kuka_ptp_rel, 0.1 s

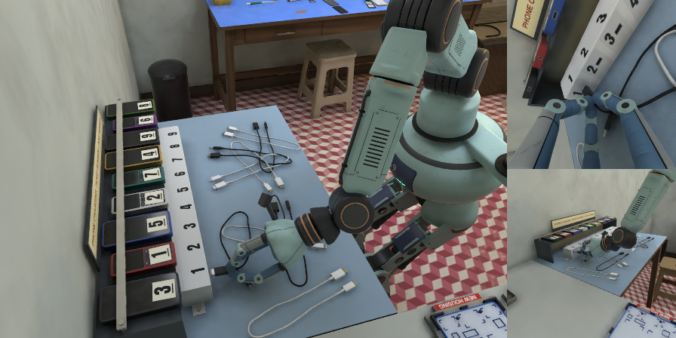R joints -36 42 100 55 -46 148, 599 298 39, 89 -3 -46, -46 -1 -89, 0, tips 0 -5 144, 9 4 147, -8 4 147. Torso joints 203. Base. Camera 666 722 672, -18 -73 -66, -97 25 0

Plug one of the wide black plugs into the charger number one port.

PTP_REL {A1 0.05, A2 0.22, A3 -0.36, A4 0.05, A5 0.11, A6 -0.14}
GRIP(10.1)
